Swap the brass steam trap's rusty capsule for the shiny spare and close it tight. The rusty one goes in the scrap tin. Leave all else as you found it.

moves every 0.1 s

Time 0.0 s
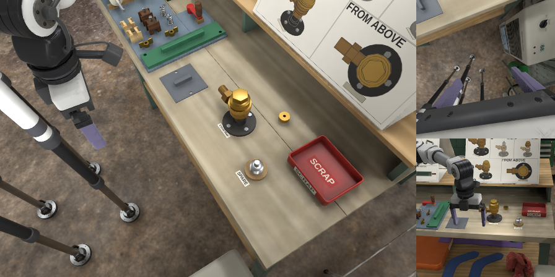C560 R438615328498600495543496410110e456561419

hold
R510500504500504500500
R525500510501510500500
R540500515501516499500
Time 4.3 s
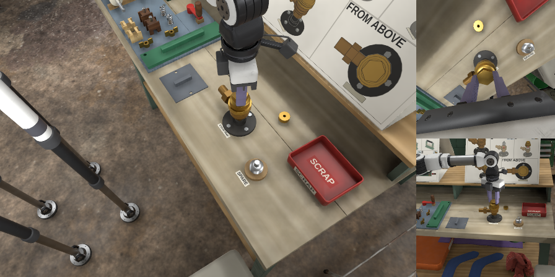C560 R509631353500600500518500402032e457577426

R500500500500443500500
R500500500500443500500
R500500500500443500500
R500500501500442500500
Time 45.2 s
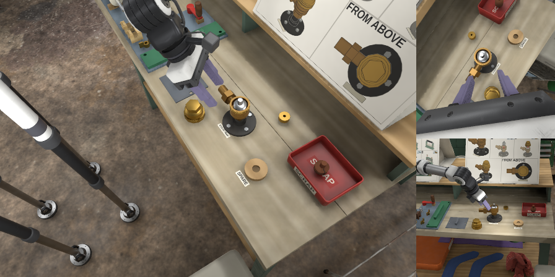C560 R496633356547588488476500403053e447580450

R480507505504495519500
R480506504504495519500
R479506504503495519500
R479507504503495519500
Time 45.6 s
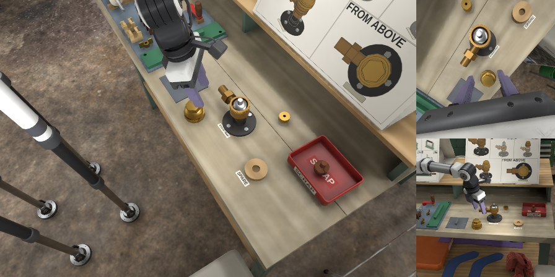C560 R488635358522597496483500401053e449580446

R481507504502495518500
R485506503502496515500
R489504503501497511500
R493502502
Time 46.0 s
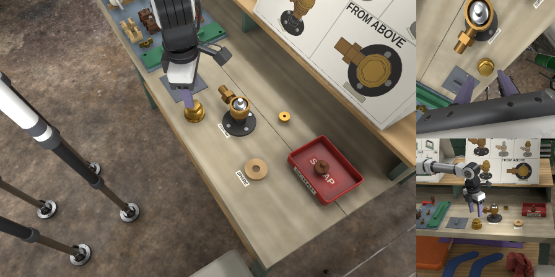C560 R481638360500600500489500401053e450582444

hold
R500500500
hold
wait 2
R500513500500500500494
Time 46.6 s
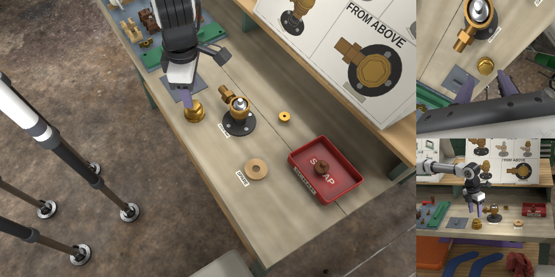C560 R481638360500600500489500401053e450582444

R500525500
R500529500
R501523500
R500513500e500509499
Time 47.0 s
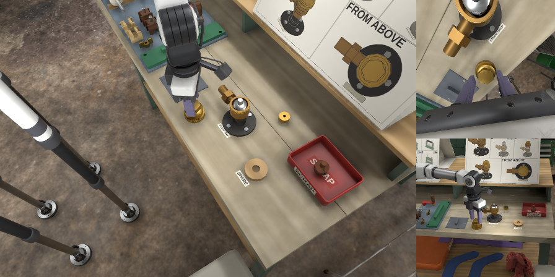C560 R481648360500600500489500401047e450586444

R500505500e500506499
hold
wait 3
R500500500500500500472
hold
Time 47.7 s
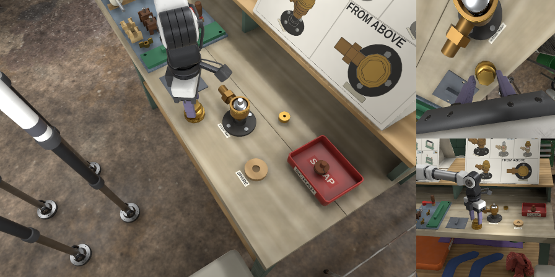C560 R481649360500600500489500401047e450588444

hold
hold
hold
hold
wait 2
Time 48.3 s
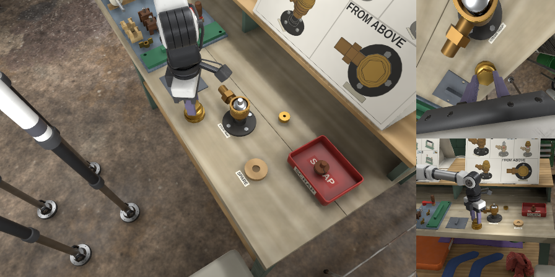C560 R481649360500600500489500401032e450588444

R500489500500484500500
R500477500500468500500
R500466500500455500500
R500461500500450500500
